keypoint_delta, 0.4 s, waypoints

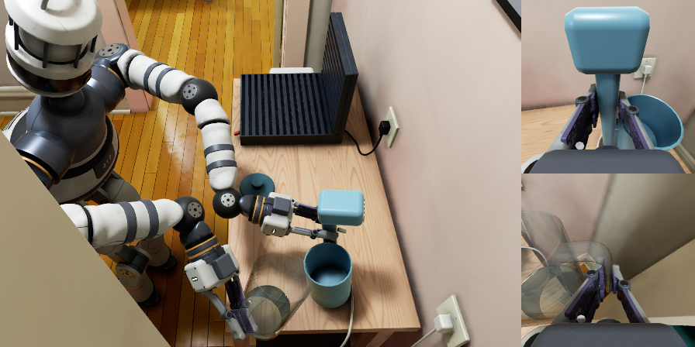R -38 730 199, 44 52 -73, -65 -38 -66, 9. L 150 743 415, 97 15 -18, -18 -1 -98, 28. Camera 1654, 0 80 60, 100 0 0

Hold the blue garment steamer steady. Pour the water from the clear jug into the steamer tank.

R526472476520484505541483514 L478514505507469527497468472
